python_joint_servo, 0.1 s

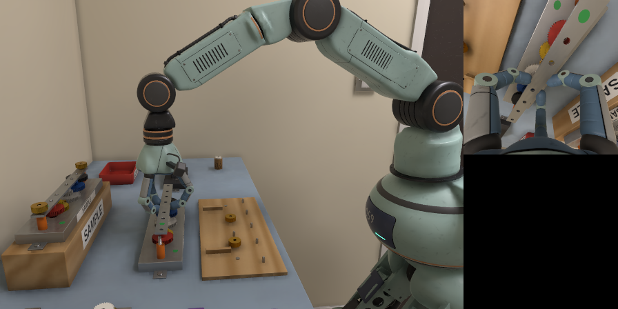R joints -9 46 68 -1 58 7, 606 101 912, 0 1 -100, 100 4 0, 25, tips 0 -24 133, 15 9 132, -17 10 132. Torso joints 277. Base. Camera 507 792 1236, -7 -96 -28, -100 7 1
arm.servo_j([-0.159, 0.802, 1.188, -0.016, 1.013, 0.123])
arm.gripper.move(0.025)
arm.move_thumb(0.000, -0.024, 0.133)
arm.move_index(0.015, 0.009, 0.132)
arm.move_middle(-0.017, 0.010, 0.132)
torso.move(0.277)
base.move(0.000, 0.000, 0.000)

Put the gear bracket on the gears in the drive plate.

arm.servo_j([-0.162, 0.821, 1.151, -0.021, 1.051, 0.138])
arm.gripper.move(0.010)
arm.move_thumb(0.000, -0.020, 0.131)
arm.move_index(0.013, 0.006, 0.130)
arm.move_middle(-0.016, 0.007, 0.131)
